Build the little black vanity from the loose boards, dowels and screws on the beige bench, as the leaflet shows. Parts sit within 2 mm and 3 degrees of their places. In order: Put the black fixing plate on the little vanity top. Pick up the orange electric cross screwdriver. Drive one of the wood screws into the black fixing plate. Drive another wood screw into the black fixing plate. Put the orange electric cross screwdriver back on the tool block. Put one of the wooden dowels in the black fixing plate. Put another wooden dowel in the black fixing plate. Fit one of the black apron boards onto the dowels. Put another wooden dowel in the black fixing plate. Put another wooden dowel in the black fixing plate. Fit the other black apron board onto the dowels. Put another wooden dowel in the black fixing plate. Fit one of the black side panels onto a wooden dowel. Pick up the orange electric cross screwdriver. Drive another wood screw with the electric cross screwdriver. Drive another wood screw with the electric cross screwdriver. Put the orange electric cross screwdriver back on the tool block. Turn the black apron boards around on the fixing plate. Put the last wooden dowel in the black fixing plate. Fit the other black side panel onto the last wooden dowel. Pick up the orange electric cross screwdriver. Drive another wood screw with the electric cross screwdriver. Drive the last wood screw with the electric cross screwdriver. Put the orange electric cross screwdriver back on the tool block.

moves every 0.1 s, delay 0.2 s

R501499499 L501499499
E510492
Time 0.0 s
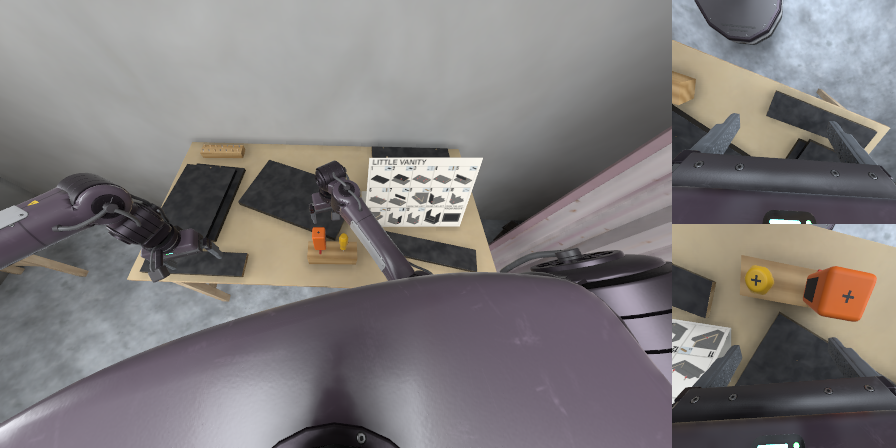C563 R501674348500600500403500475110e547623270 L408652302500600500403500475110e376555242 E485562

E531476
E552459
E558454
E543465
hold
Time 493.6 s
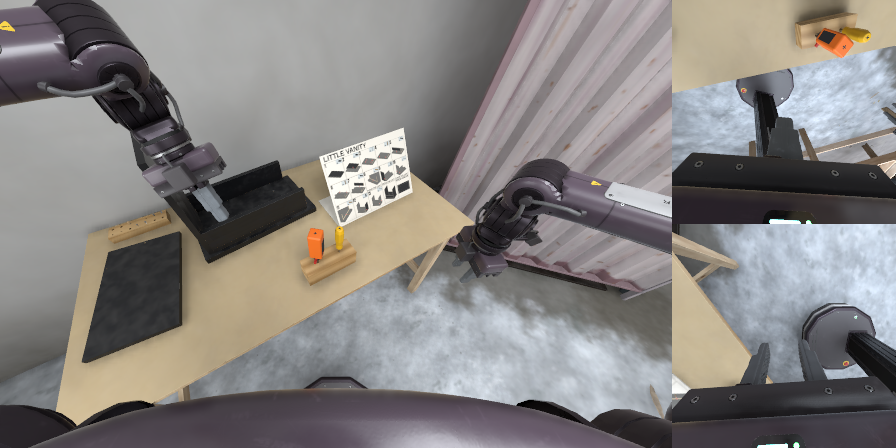C551 R585636320500600501508501400036e627548267 L448586325531593478593476528000e392515273 E500550

hold
hold
hold
hold
hold
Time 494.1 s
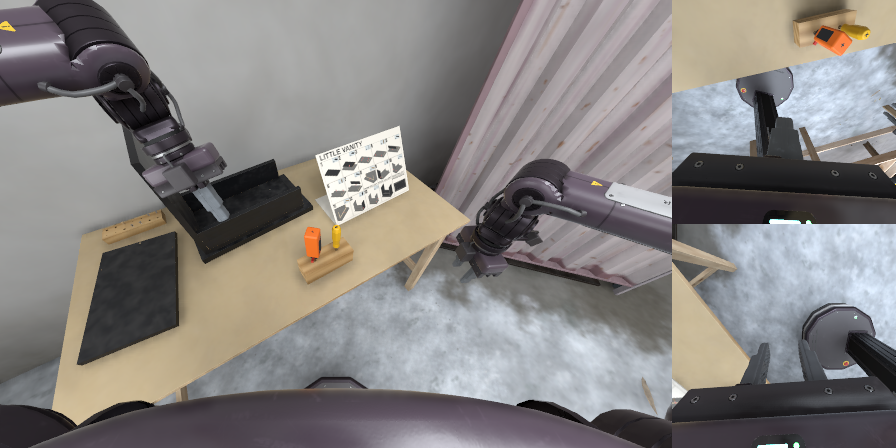C551 R586636319501600500508500400036e629548263 L449587324531592477593476529000e394515270 E500550

hold
hold
hold
L500501500500501500540
L504504501502505500540
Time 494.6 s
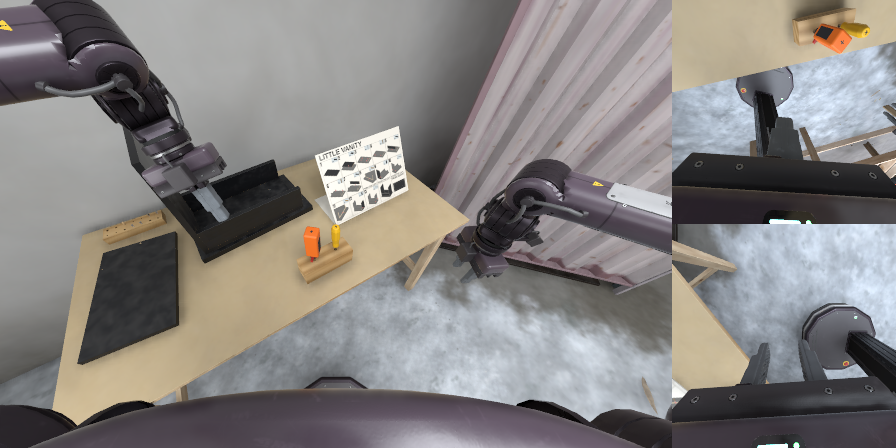C551 R585636320500600500508500400036e629548263 L449586325531592478593476529000e393515271 E500550

L510509504504510501540
L518518510506517502540
L524526516507523503540
L528530520508528503540
L529531521510530502530
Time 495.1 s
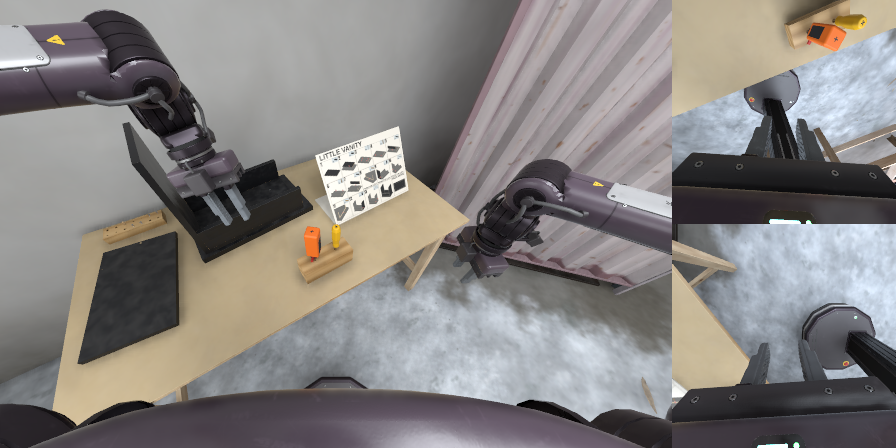C551 R586636320501600501508500400036e629548264 L455593329524594478597477507038e398514276 E500550

L530531521510530502500e534507531
L529531520510530503500e536511530
L529531521510530503500e535515528
L529530521510529502500e535515525
L528530521510528502500
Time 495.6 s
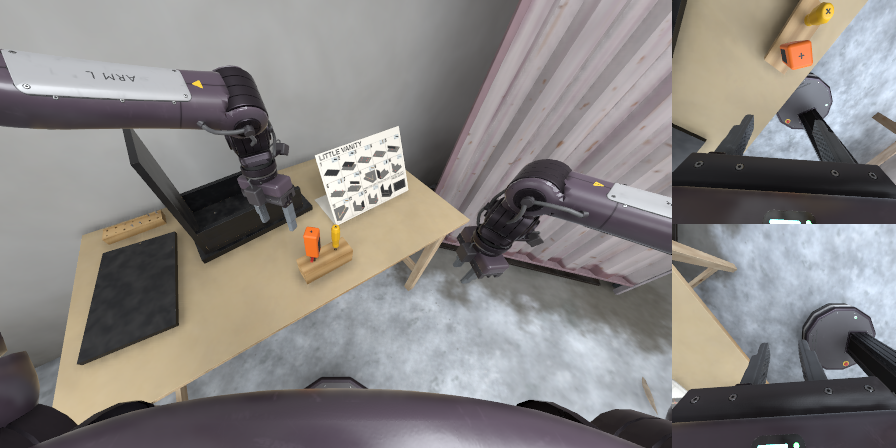C551 R585636319500600500508500400036e628548263 L471610340508599485585486450075e417516293 E500550

L525527519509526502500
L519520514507520502500e525513512
L512512509505513501500e514514509
L504505503503506500500
L499501500
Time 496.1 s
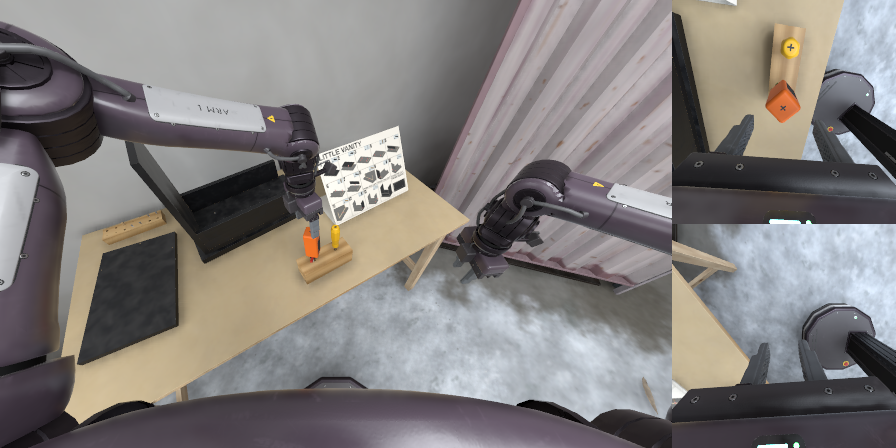C551 R585636319500600500508500400036e628548263 L485625350500600498554498416075e434523302 E500550

hold
hold
R506505498 L499499499500495500500
R513511497 L499499499500490500500
R522518497 L499500499500483500500
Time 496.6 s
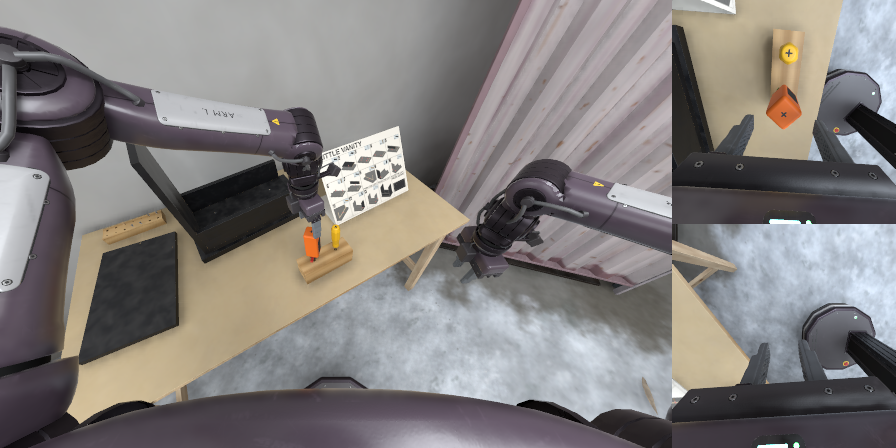C551 R585636319500600501508501400036e628548263 L486626351500600500552500414075e435524303 E500550

R527522496 L500500498500477500500
R523519496 L499500498500473500500
R515512497 L499499499500471500500
R507506498 L498499499500470500500
L498499499500470500500
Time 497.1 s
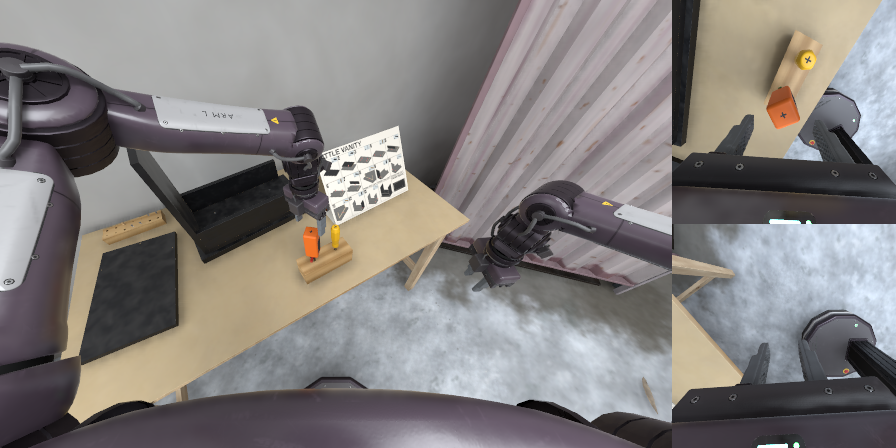C551 R597646318500600500508500400036e630551257 L486626351500600500581500442075e433527304 E500550

L499500499500470500500
L499500499500470500500
L499500499500470501500
L499499499500470501500
L499499498501470500500e502502501
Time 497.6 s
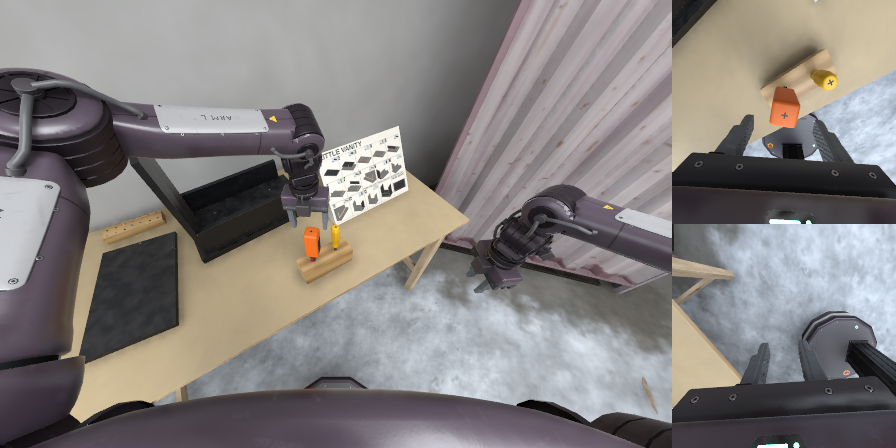C551 R599647318500600500508500400036e631552256 L486626351500600500600500496075e431532306 E500550

L499500498501470500500e503497500
L498499499500470500500
L499499499500470500500e503502501
L499500499500470500500e505498500
L499499499500470500500
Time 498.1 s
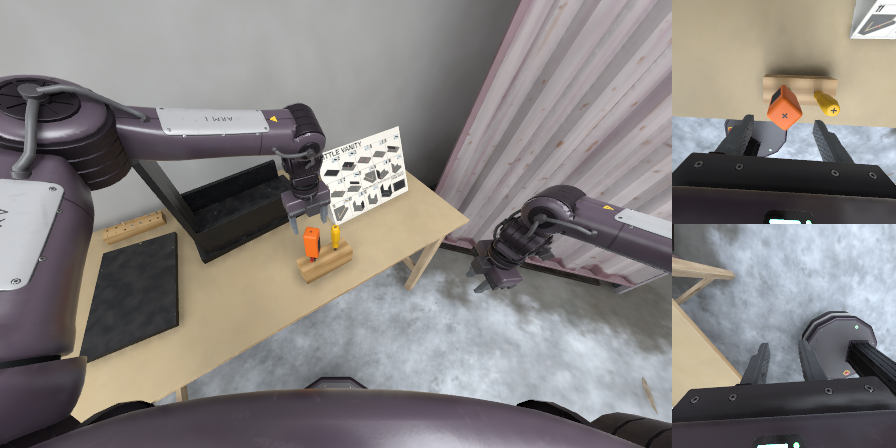C551 R599648318500600500508500400036e631552257 L486626351499600500585501552075e431533306 E500550

L499499499500470500500
L499500499500470500500e504503502
L499500498500472500500e506498501
L499499498500475500500
L499499498500481500500
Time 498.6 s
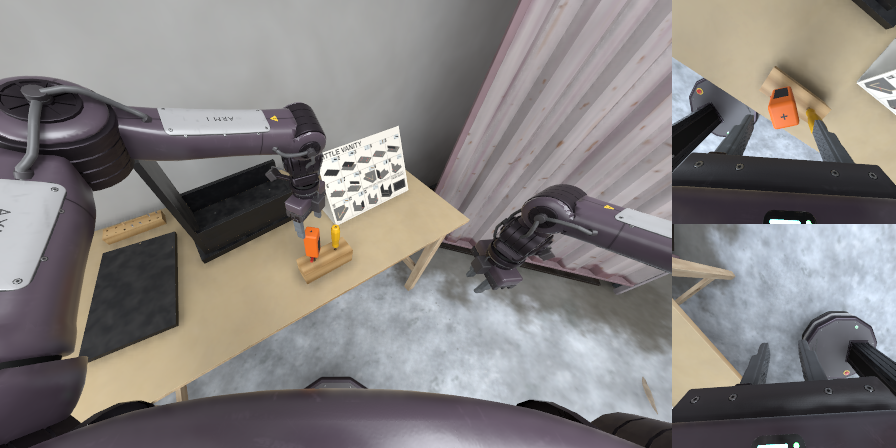C551 R599647318500600500508500400036e631552256 L486626351499600499543501590075e431534306 E500550

L499500499500487500500
hold
L499499499
L499499499500500500500
hold
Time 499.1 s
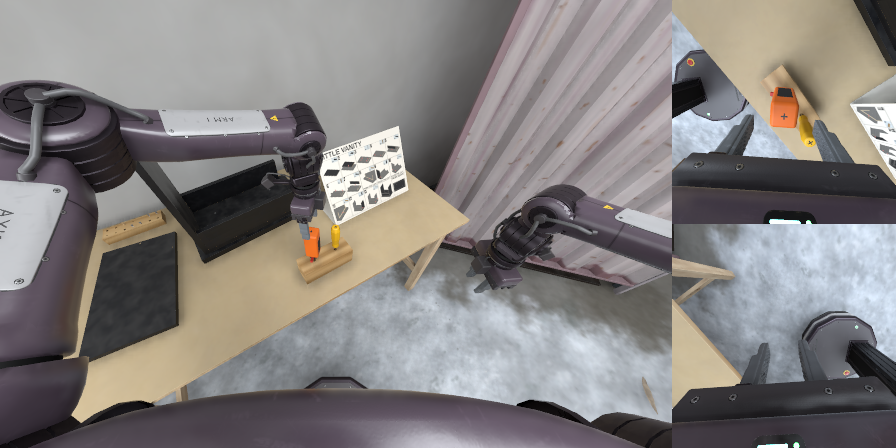C551 R599647318500600500508500400036e631552256 L486626351499600499519501598075e431535306 E500550

L499500498
L499503498
L498508498
L498516498
L498522498e506510504
L498526498
L498529498500500500500
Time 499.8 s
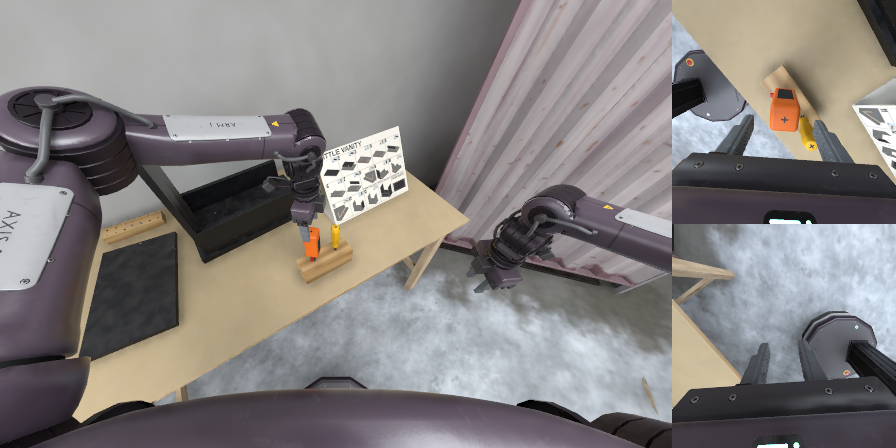C551 R599647318500600500508500400036e631552257 L486630351499600499518501598075e431537307 E500550

L499530498
L499528498
L499523499
L499518499
L499511499
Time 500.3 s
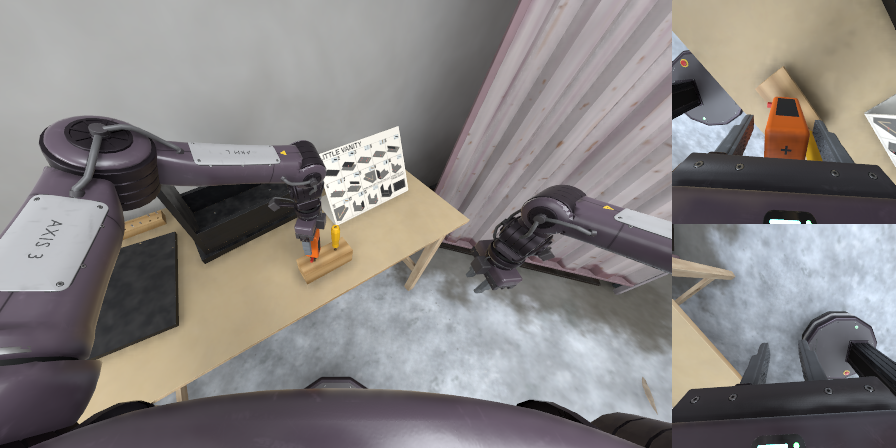C551 R599648318500600500508500400036e631552256 L485646351499600498518502598075e433545309 E500550

L499506499
hold
hold
L499499498500500500460
L499499498500500500460
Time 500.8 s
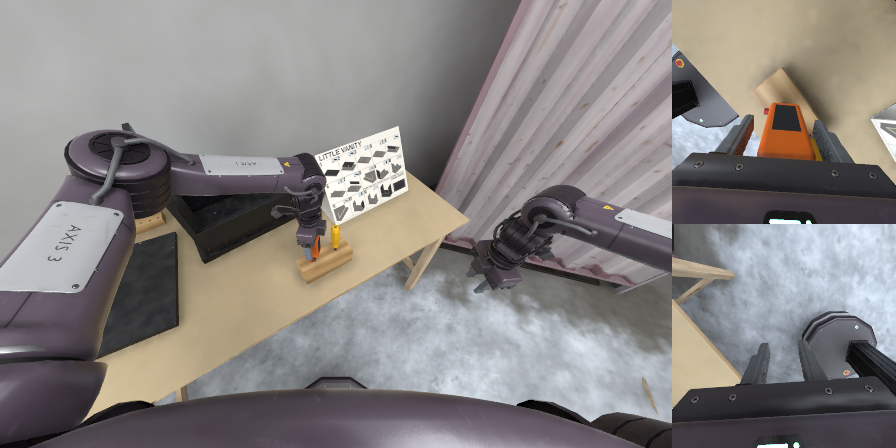C551 R599648318500600500508500400036e631552256 L485652351499600499518502598075e434549309 E500550

L499499499500500500460
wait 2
L499499498500500500460
L499499498500500500460
L499499499500500500490
L499499499500500500490
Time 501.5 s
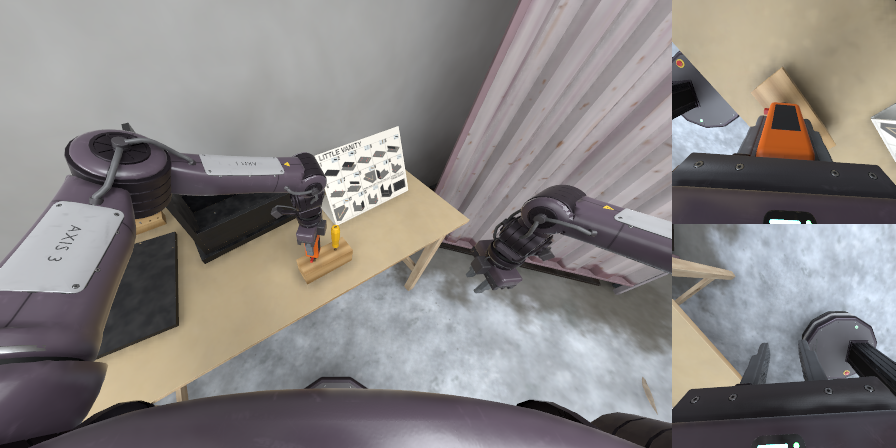C551 R599648318500600500508500400036e631552256 L485652351499600499518502598042e435549309 E500550

L499499499500500500490
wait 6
L498499499
hold
hold
hold
R499491499 L499493499
R499484499 L499486499
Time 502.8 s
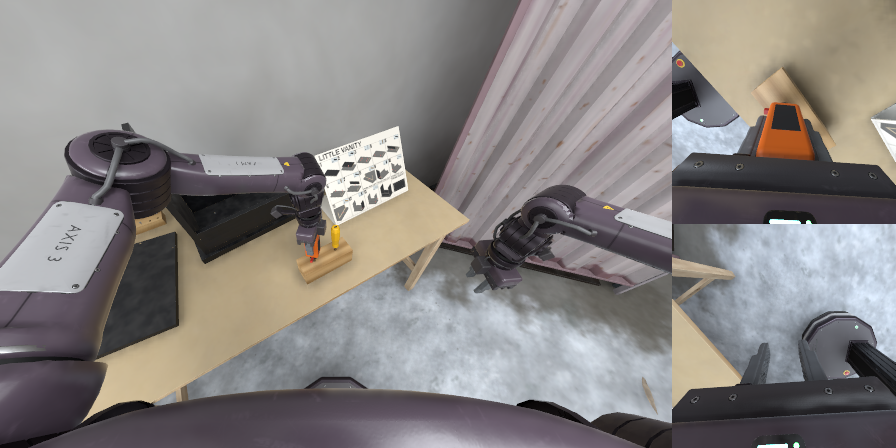C551 R599648318500600500508500400036e631552256 L485652351499600498518502598042e434549309 E500550

R499482499 L499476498
R499484498 L499467498500501500500e499480497
R499489498 L498463498
L497463498500503500500
L493465495500508500500
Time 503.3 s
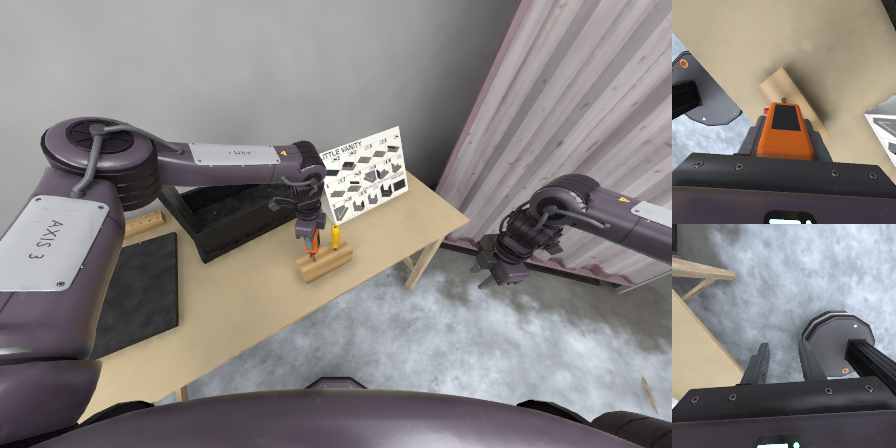C551 R599641318500600501508500400036e631551254 L485643351499600498519502598042e433543308 E500550

L490468493500514500500
R499499499 L485473490500522500500
L481476488500528500500
L479477486499530499500e484479487
L479477486499531499500
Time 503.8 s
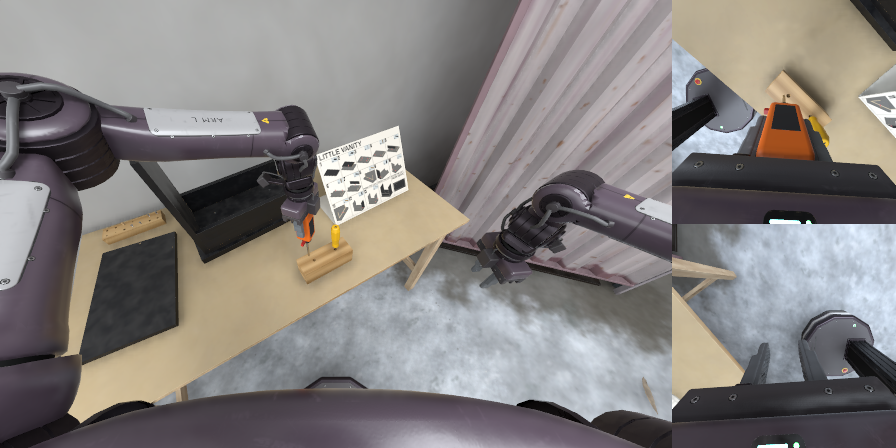C551 R599640318500600500508500400036e631551254 L481625348498600499540502591042e427532304 E500550

L480476486500531499500
L479477486500531500500
L479477487500531500500
L479477487500531500500
L479477486500530499500
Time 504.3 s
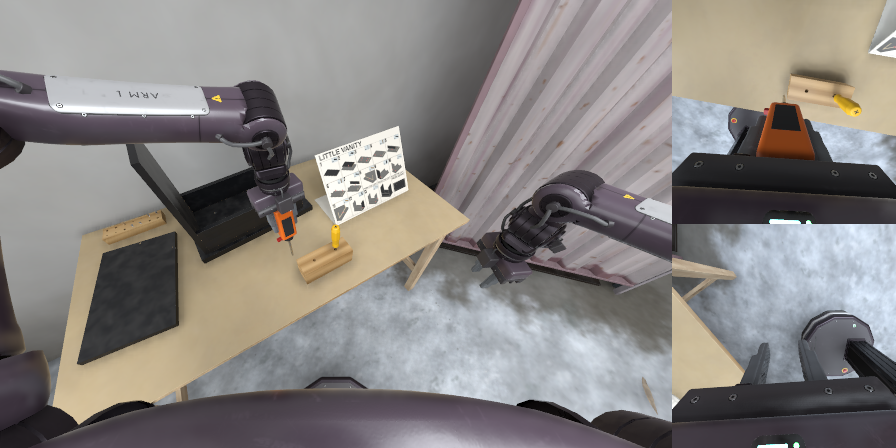C551 R599640318500600500508500400036e631551255 L470613341499600499585502553042e416521296 E500550

L479477486500531499500e486486480
L479477486500531500500e488485480
L479477486500531500500e488488480
L479477486500531500500e488490480
L480478487500531499500e489491480
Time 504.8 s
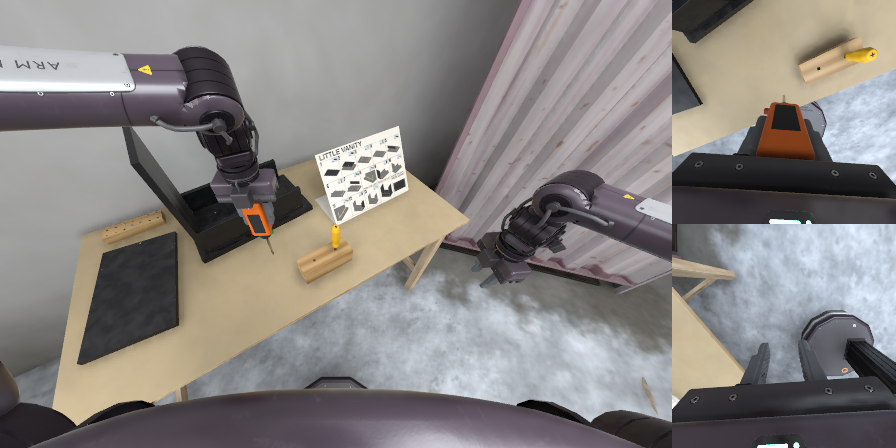C551 R599640318500600500508500400036e632551255 L459601335499600500600501497042e407513284 E500550

L480478487500529499500
L482480488500527500500
L486485491500521500500
L491490494500513500500
L496494496500506500500
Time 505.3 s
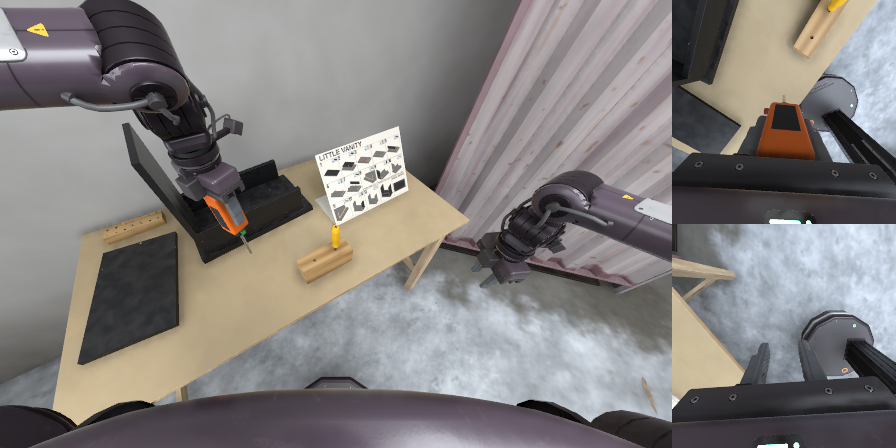C551 R599640318500600500508500400036e632551255 L449589328500600500583500444042e399509272 E500550

hold
hold
L499499499500500500500
hold
B501501501
B506505506
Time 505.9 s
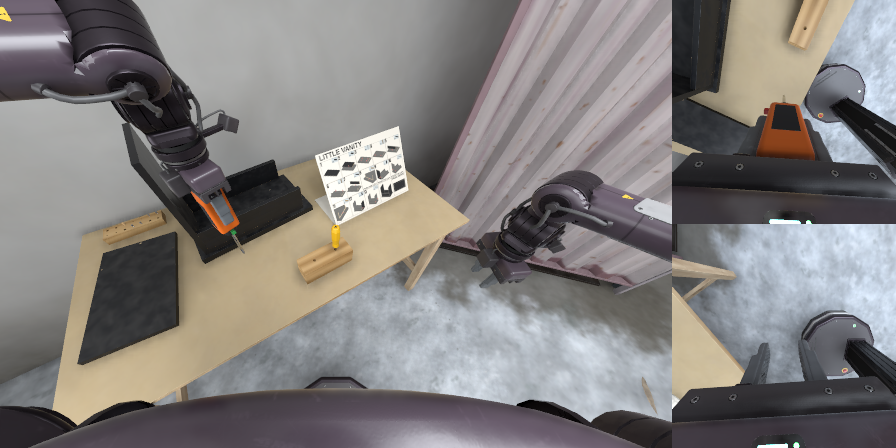C551 R599640318500600500508500400036e632551255 L446587327501600500575500434042e398509270 E500550

B513512512
B520518519
B526524525
B531529530
B536534534
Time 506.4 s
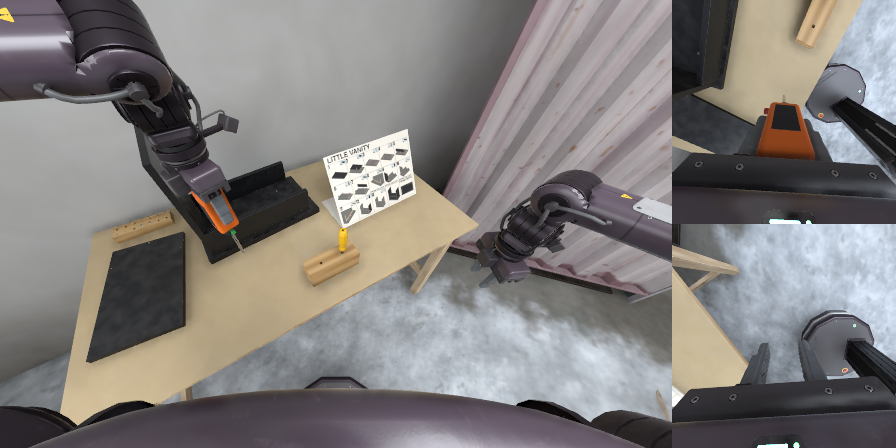C551 R598640319500600501508501400036e630551257 L445587328500600500575500434042e396509272 E500550

B539538538
B542542542
B545544545
B547545547
B548546548
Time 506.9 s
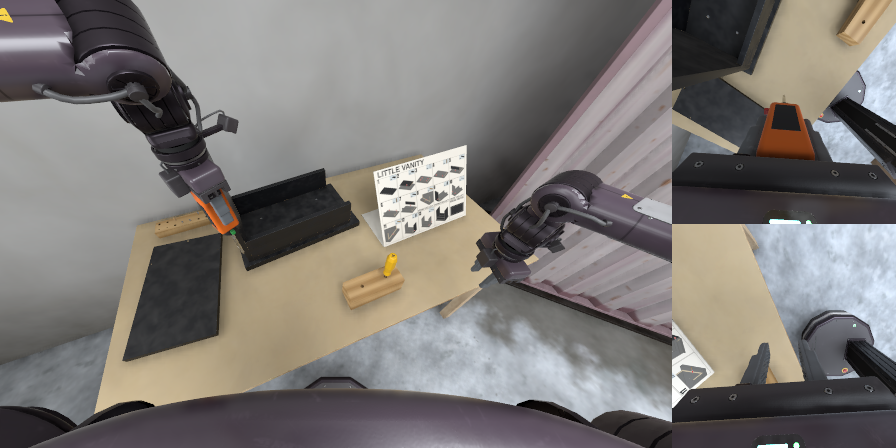C551 R598640318500600500508500400036e631551255 L446587327500600500575500434042e397509270 E500550

B548547547
B547546546
L499498497500500500500 B544544544
B542541542
B539537538
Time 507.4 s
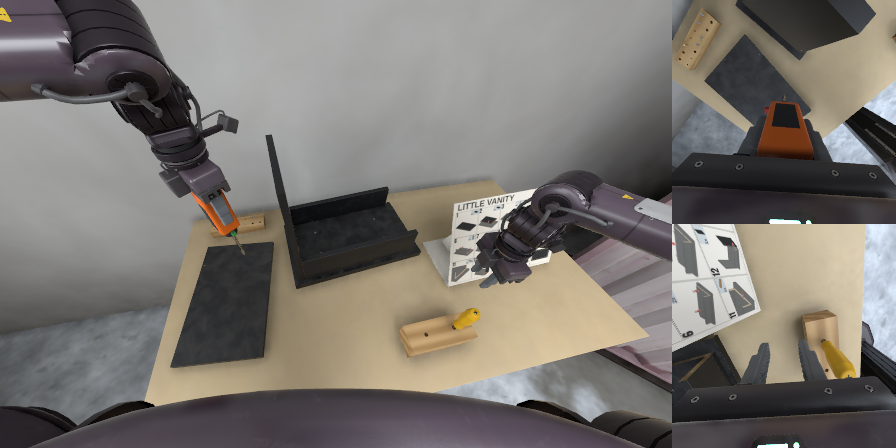C551 R599640318500600500508500400036e632551254 L446587327501600500575499434042e398509269 E500550

B535533534
L502498498 B530528529
B524523524
B518518518
B512512512
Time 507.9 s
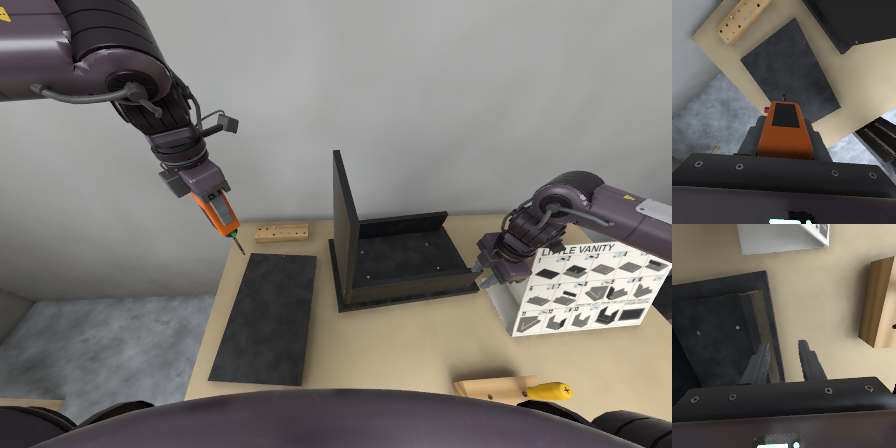C551 R599640317501600500508500400036e632551254 L446587326501600499575499434042e398509269 E500550

B506505506
hold
hold
hold
L499499500
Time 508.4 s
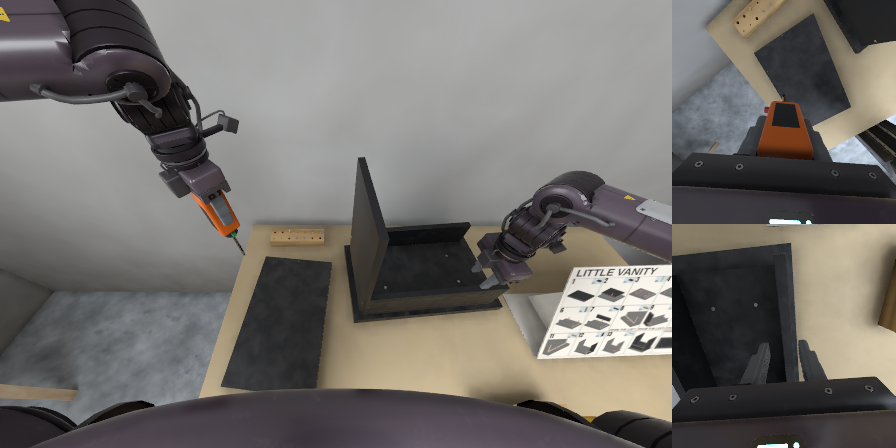C551 R599640317501600500508500400036e633551254 L447587326501600500575499434042e399509269 E500550

hold
hold
hold
hold
hold
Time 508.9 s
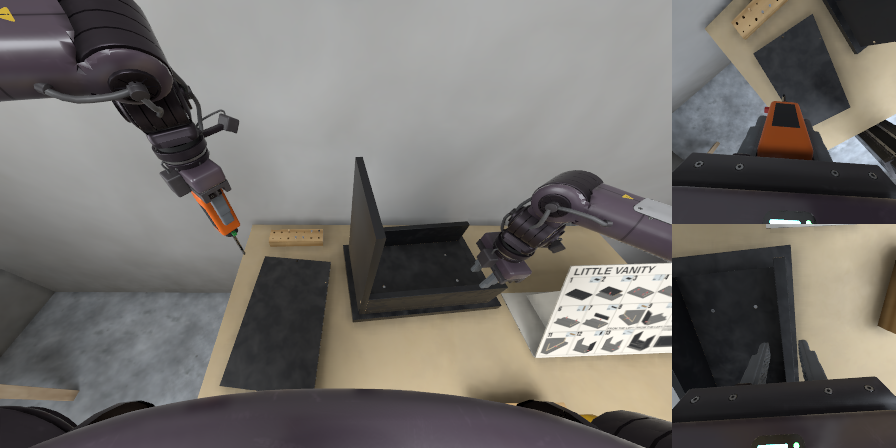C551 R599640318500600500508500400036e632551255 L446587327501600500575499434042e398509270 E500550

L502504504
L504510512
L507519521
L510526529
L512530534
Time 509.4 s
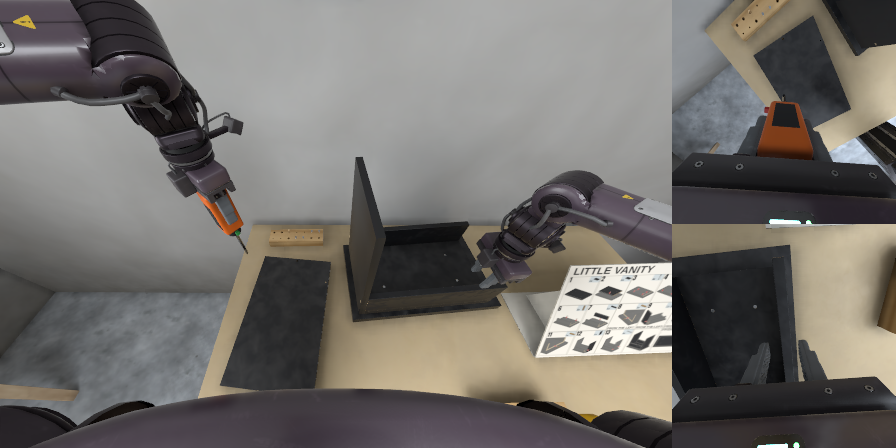C551 R599640318500600501508500400036e632551255 L447590330500600499575499434042e399509273 E500550

L513531536
L513532536
L512532536e527524534
L512532536
L513533537
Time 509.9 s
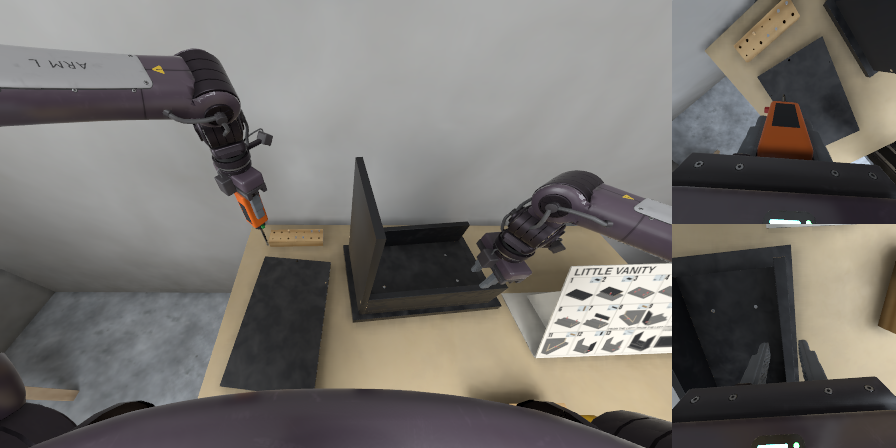C551 R599640318500600500508500400036e631551255 L454607348500600499575499434042e412515289 E500550

L513532537501501500500e535533529
L513532536e537537526
L512530534e541538522
L511527532e543538517
L508520523e539531511
